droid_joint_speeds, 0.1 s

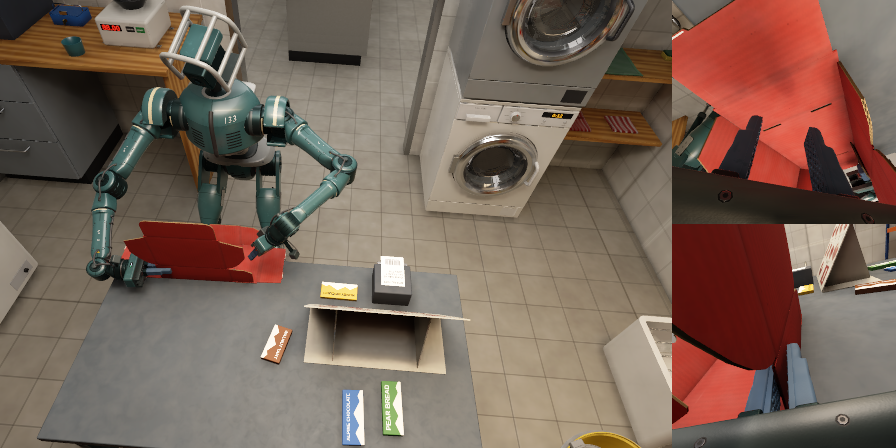R joints 65 24 -79 37 -16 84 -107, 570 -83 58, -14 99 -5, 99 14 0, 8. L joints 81 52 -83 88 -66 75 -98, 495 195 72, -6 -53 -85, 78 -55 29, 42. Torso joints 284. Base. Camera 1287 453 1194, -64 0 -76, -6 100 4

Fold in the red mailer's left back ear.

[0.00, 0.00, 0.00, 0.00, 0.00, 0.00, 0.00, 0.96, -0.24, 0.17, 0.08, -0.30, 0.53, -0.24, 0.23, 0.62, 0.001, 0.000, 0.000, 0.00]
